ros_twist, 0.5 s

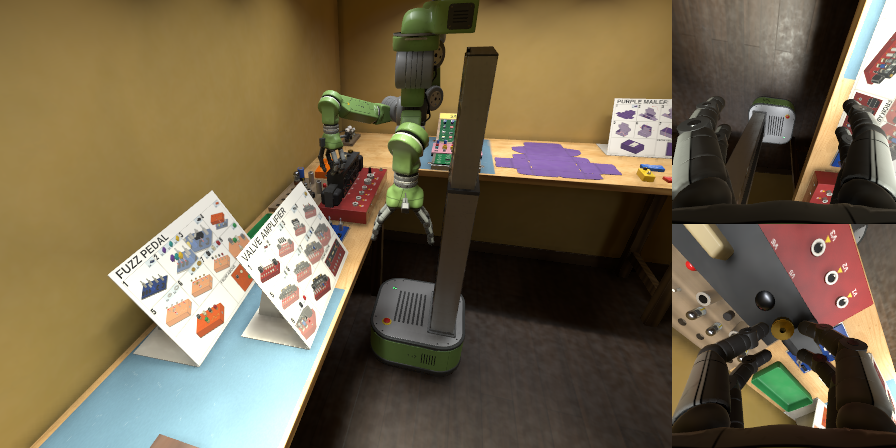R 385 140 188, 2 2 -100, -83 56 0, 32, tips 18 -24 146, 18 24 147, -18 23 146, -18 -24 146. L 45 574 203, 0 0 -100, 99 12 0, 126, tips 18 74 147, 18 -74 147, -18 -74 147, -18 74 147. Base. Camera -44 1382 722, 28 -81 -51, -95 -30 -4

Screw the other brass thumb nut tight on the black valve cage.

right_twist: {linear: {x: -0.038, y: -0.002, z: 0.000}, angular: {x: 0.01, y: 0.00, z: 2.20}}
right_gripper: {position: 0.032}
right_thumb: {thumb_x: 0.000, thumb_y: 0.000, thumb_z: 0.000}
right_index: {index_x: 0.000, index_y: 0.000, index_z: 0.000}
right_middle: {middle_x: 0.000, middle_y: 0.000, middle_z: 0.000}
right_ring: {ring_x: 0.000, ring_y: 0.000, ring_z: 0.000}
left_twist: {linear: {x: 0.000, y: 0.000, z: 0.000}, angular: {x: 0.00, y: 0.00, z: 0.00}}
left_gripper: {position: 0.126}
left_thumb: {thumb_x: 0.000, thumb_y: 0.000, thumb_z: 0.000}
left_index: {index_x: 0.000, index_y: 0.000, index_z: 0.000}
left_middle: {middle_x: 0.000, middle_y: 0.000, middle_z: 0.000}
left_ring: {ring_x: 0.000, ring_y: 0.000, ring_z: 0.000}
cmd_vel: {linear: {x: 0.000, y: 0.000}, angular: {z: 0.000}}
